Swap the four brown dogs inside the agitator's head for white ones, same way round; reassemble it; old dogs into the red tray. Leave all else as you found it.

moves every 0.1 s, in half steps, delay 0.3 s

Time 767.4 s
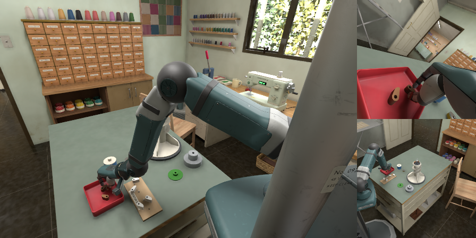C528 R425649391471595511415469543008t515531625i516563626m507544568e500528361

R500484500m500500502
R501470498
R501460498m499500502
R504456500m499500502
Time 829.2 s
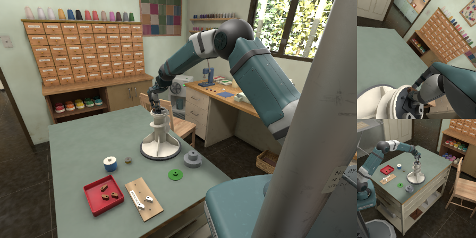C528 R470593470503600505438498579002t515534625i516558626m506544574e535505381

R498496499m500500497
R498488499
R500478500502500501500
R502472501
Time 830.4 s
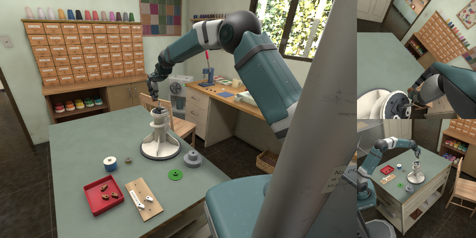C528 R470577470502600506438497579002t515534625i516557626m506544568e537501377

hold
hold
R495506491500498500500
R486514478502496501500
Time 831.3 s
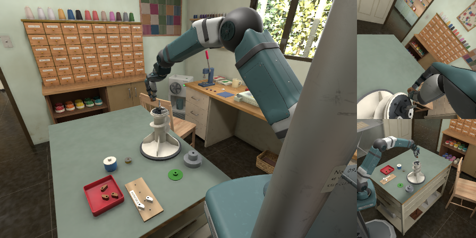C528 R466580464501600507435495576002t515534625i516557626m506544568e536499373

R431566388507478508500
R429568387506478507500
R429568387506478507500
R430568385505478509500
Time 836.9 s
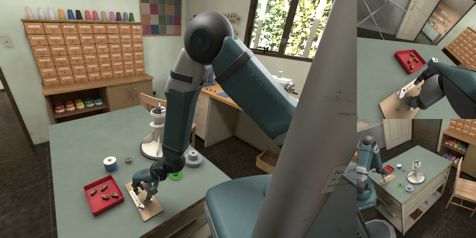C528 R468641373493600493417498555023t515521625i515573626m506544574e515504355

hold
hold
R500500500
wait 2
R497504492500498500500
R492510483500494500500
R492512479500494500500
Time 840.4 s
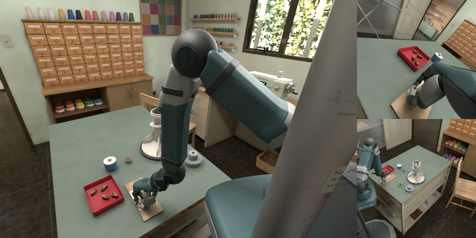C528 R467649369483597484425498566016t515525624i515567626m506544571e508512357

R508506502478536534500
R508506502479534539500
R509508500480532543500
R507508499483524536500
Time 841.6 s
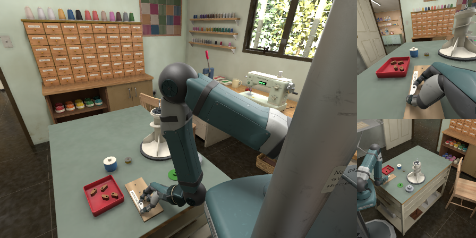C528 R468650369433570476465498594016t515525624i515567626m506544571e500529363

Rt500495500i500504500
Rt500498500i500505500m500500501
Ri500503500m500500502
hold
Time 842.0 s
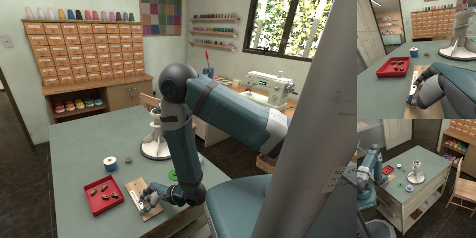C528 R468650369433570476465498594020t515522624i515570626m506544571e500529363

R500494500i500500499m500500502
R500482500
R500474500502498501500
R500474500505496498500
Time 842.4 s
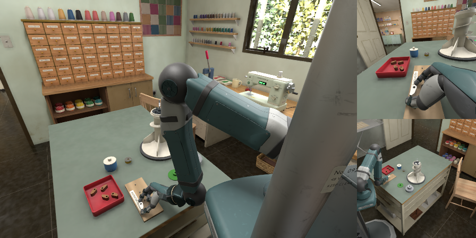C528 R468650369433570476465498594023t515521624i515573626m506544573e500529363

R498480499514488493500
R496488498528478487500
R497492496544468481500
R496492494558458476500
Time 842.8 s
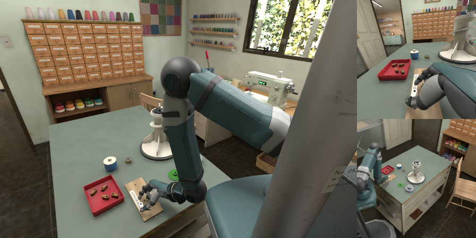C528 R468645369434572477463496593023t515521624i515573625m506544574e503523362

R494492493564450472500
R495494491569448471500
R495494491571448471500
R497496492571446471500
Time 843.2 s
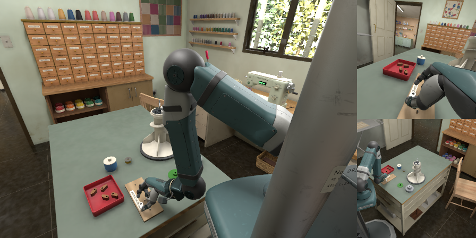C528 R468644369450586489440474576023t515521624i515573625m506544574e504519359

R497496492562454476500
R498498495537472487500
hold
hold
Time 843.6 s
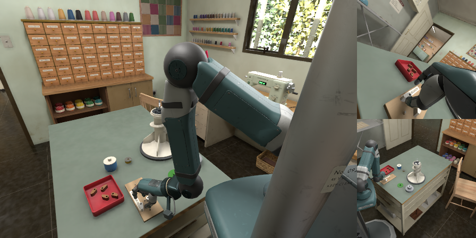C528 R468643369467593519413463531023t515521624i515573625m506544574e504517356

R501500498500500500500
hold
hold
R500498500504496497500t500505500i500496500
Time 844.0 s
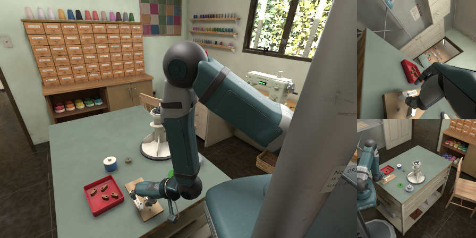C528 R467643368469591526409463520023t515521624i515573625m506544574e504517355

R499498497510492493500
R500496496519484487500t500505500
R498498495531474481500t500504500i500496500
R498498495542464476500
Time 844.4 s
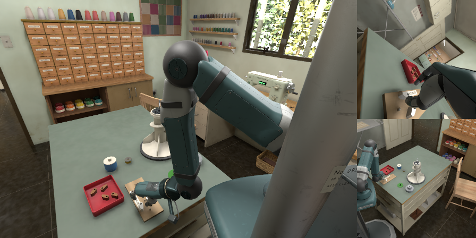C528 R467643368470591528408465516018t515524624i515571625m506544574e504516355

R499498493549458472500i500496500
R501498494545460475500t500503499
R501498494537466478500t500512497i501490497m500500498
R502500496527476484500t500504499i500497499m500500501
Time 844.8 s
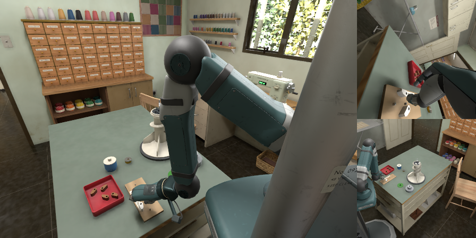C528 R467642368475585546403480486013t516528624i515567625m506544574e505513352

R501500498516484490500t501510497i502490497m500500498
Rt500498501i500501501m500500501
R498498499503498499500t501506498i501494498m500500498
Rt499491502i498507502m500500502
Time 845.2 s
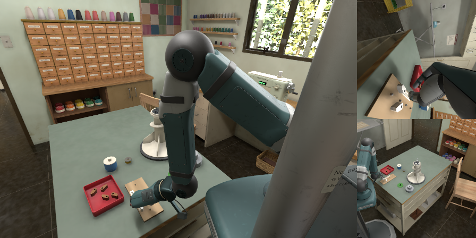C528 R468642368475577559406496466002t516535622i516560623m506543573e506511350

R501500498t499492502
hold
hold
hold
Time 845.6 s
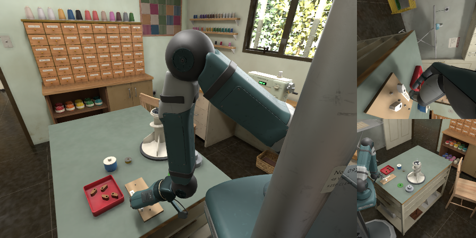C528 R467641367475577559407497464006t515532623i516562624m507543574e506511350

R500510500
R500520500
R500528500
R500528500
R502524501
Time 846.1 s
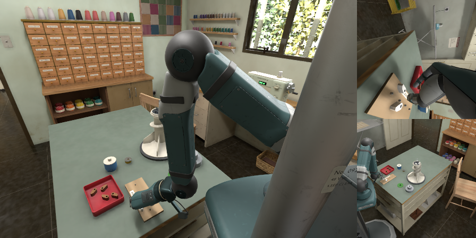C528 R468643367475577559407497465011t515528624i515564625m507544575e504513350

R502520501
hold
hold
hold
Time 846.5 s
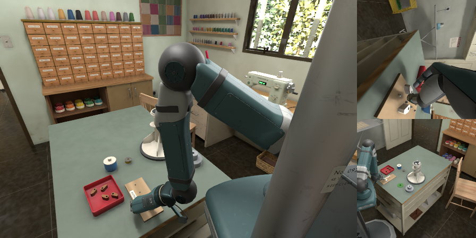C528 R468648368475577559406497465011t515528624i515564625m507544575e501519351

R499500497
hold
hold
hold
R502500501t500506500i500497501
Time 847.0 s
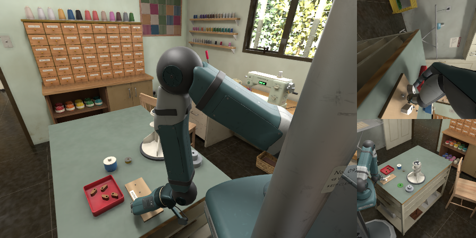C528 R468649367475577559407497465011t515528624i515564625m507544575e501519351

hold
Rt500506500i500496500
Rt500505500i501493500
Rt500504500
Rt500501499i500498499
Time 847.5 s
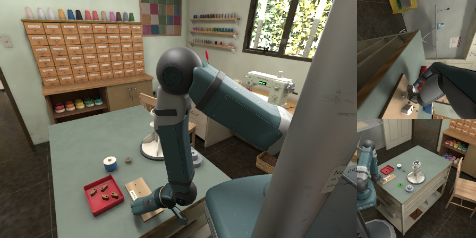C528 R468649367475577559407497465005t515533624i515562626m507544575e501519351

Rt500503499i500498498m500500498
Rm500500497
hold
R500500500m500500498
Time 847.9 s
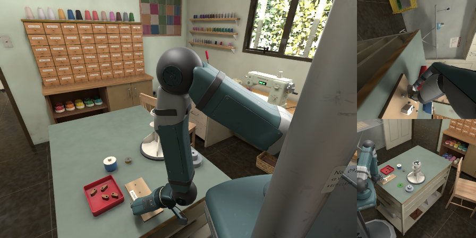C528 R468649367475577559407497465003t515534625i516559626m507544574e501519351

R499500502490508498500
R496498505473522492500
R495496506460532490500
R495496506458538491500
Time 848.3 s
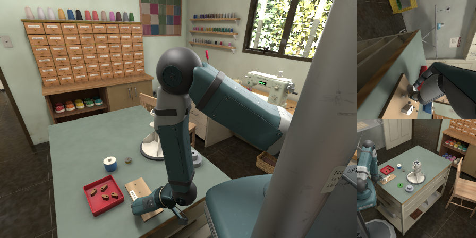C528 R468649367475577559406497465002t515535625i516560625m507544571e501519351

R497496507459538494500
R496498505462540496500
R497498505463540498500
R499500506466542502500t502502499m500500499
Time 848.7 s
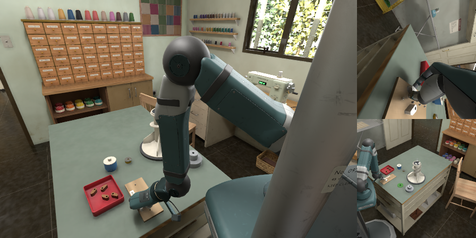C528 R467649368491591540401496488002t514535624i516560625m507544571e506512352

R501500507469542505500
R501500507470542508500
R500500504476534509500
R501500503487518505500
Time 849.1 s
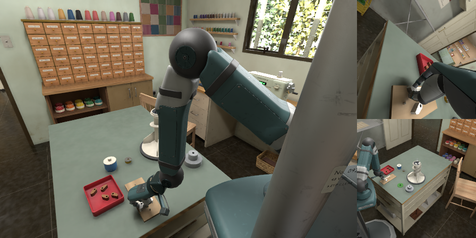C528 R467649368500599517402497518002t515535624i516560625m507544571e508510353

hold
hold
R500500500t500502500i500498500
Rt500501500i500499500
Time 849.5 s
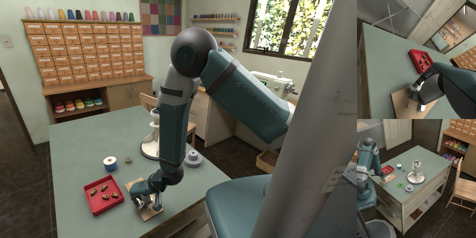C528 R467649368498600503407497537002t516535624i516560625m507544570e508510354

R500500500500500500500t500499500i500501500
Rt500497500i500503500
Rt500496500i500504500
hold
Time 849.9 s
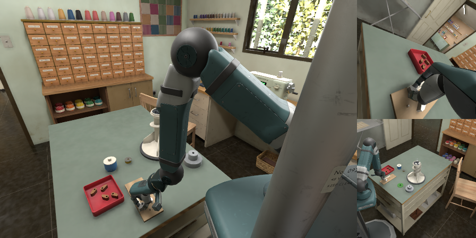C528 R467649368498600503407497537003t516534624i516560625m507544570e508510354

Rt500497500m500500502
Ri500502500
Rm500500502
R500498500m500500502
R500496500
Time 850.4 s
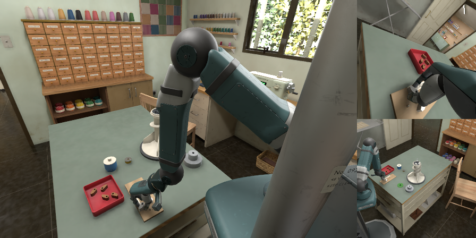C528 R467649368498600503407497537010t515529624i516564625m507544572e508510354

hold
hold
hold
R497500496504494497500
R495500491506488496500
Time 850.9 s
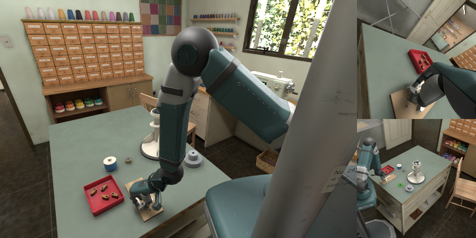C528 R467649368498600503407497537011t515529624i516565625m507544574e509510354

hold
hold
hold
Rt500505500i500495500
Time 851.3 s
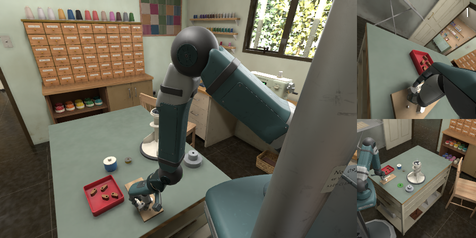C528 R467649367499600506405497532011t515529624i516565625m507544574e508510353

R500500500
Rt500505500i500495500
Rt499504500i500495500
Rt499504500i500495500
Rt500501500i500498500
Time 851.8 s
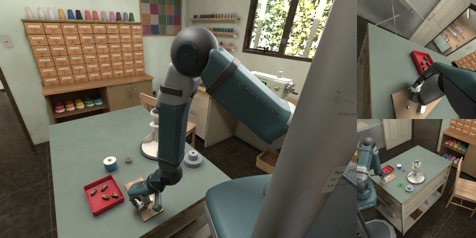C528 R467649367499600506405497532004t516534624i516561626m507544574e508510353

Rt501504498i501496498m500500499
Rm500500497
Rt501506498i501494498
Rm500500497
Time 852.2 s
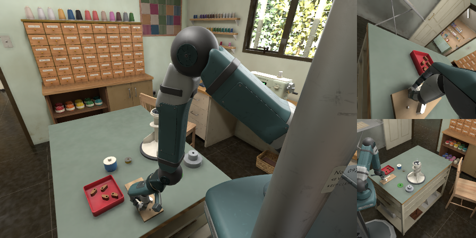C528 R467649367499600506405497532002t515535625i516559626m507544574e508510353

Rm500500497
R500492500t500505499
R500482500
R500468500
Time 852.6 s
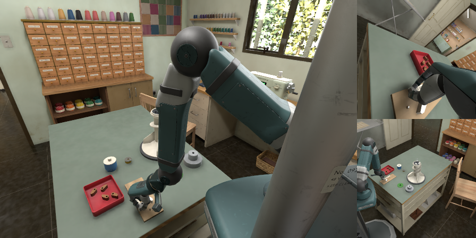C528 R467649367499600506405497532001t515535624i516558625m507544570e508510353

R500454504
R502432519501504498500
R502412538500508500500
R503404570500516500500
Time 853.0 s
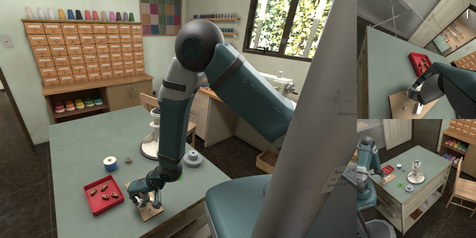C528 R466643368499600506405497532001t515535624i516558625m507544569e512505352

R505408597500522500500
R504414614498524499500
R504418619500524500500
R505418622500524500500
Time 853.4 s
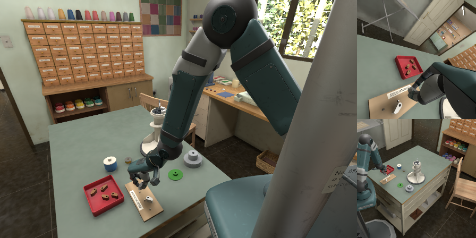C528 R467625380500600506409497541001t515535624i516558625m507544569e527493351

R507418622500522500500
R507418622501520498500
R506420624501520498500
R507420622502518501500
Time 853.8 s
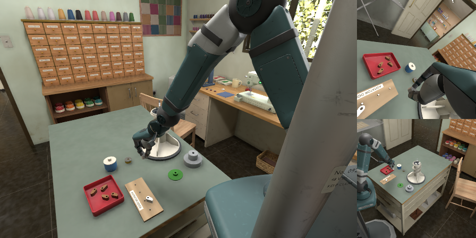C528 R467608404501600505417498556001t515535624i516558625m507544569e537488354

R507420622502518501500t502506499m500500499
R507418621502516501500
R507420622500516500500
R507430627500516500500
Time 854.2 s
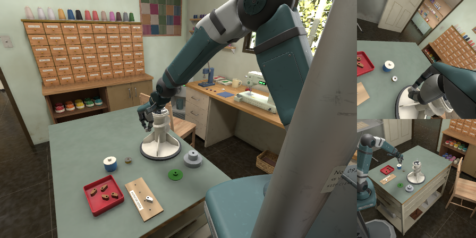C528 R468591428502600505425498567001t515535624i516558625m507544568e541488358

R506444629500514500500
R507466618502512501500
R507482603502510501500
R505494573502508501500
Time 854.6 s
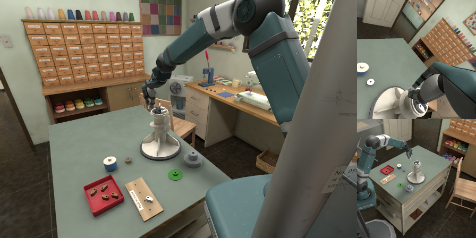C528 R469577453503600504433499575001t516535625i516558625m507544568e540493367

R504500548
hold
R501500507
R500498500502500501500
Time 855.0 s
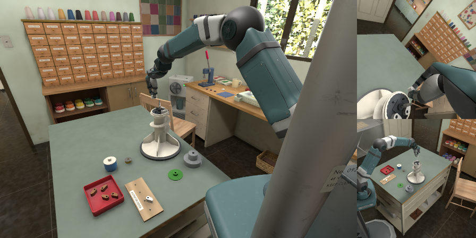C528 R469575469503600505438498578001t516535625i516558625m507544568e537500376

hold
hold
hold
hold
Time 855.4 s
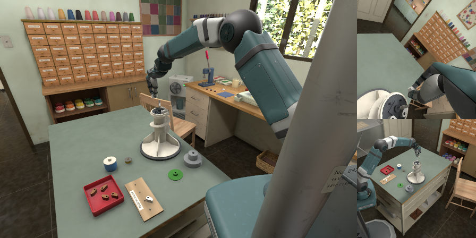C528 R469575470503600505438498578001t516535625i516558625m507544568e537501377

R502510501502496496500
R502524501501492494500
R502546501501492494500
R501560503502494496500t500506498
R502560501
R500548500
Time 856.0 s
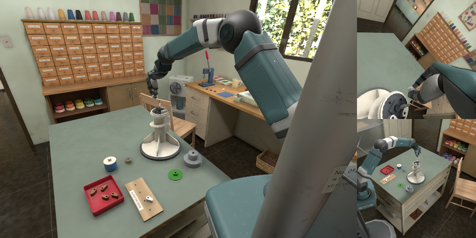C528 R470578470505600506435499576001t516535625i516558625m507544568e536502378

R501534498
R500524500
R500518500
R502516501
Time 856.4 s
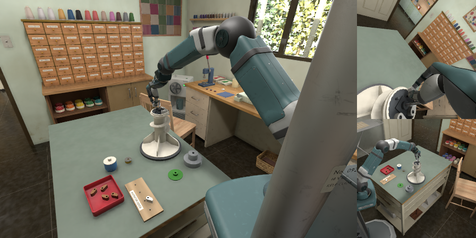C528 R470589471506600507434499575001t516535624i516558625m507544568e535505380

R502510501
R502504501
hold
hold
